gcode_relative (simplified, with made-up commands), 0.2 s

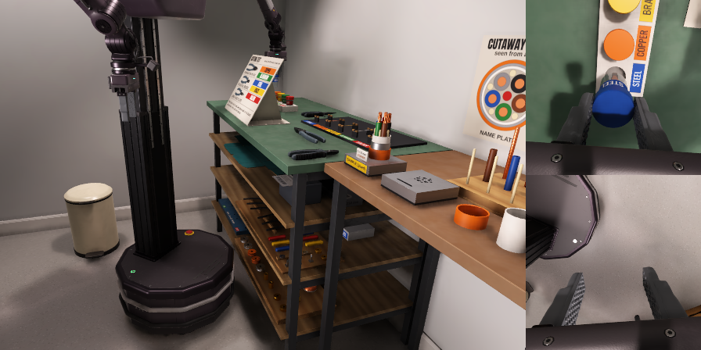R 140 -308 969, 0 0 -100, 50 -87 0, 58. L 104 759 1008, 0 0 -100, -68 -73 0, 39. Base. Camera 991 -1077 1187, -43 83 -35, 88 47 2

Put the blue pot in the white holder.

T2 G91 G1 X-5.4 Y2.9 Z-25.0 A0.0 B0.0 C0.0 S0.0
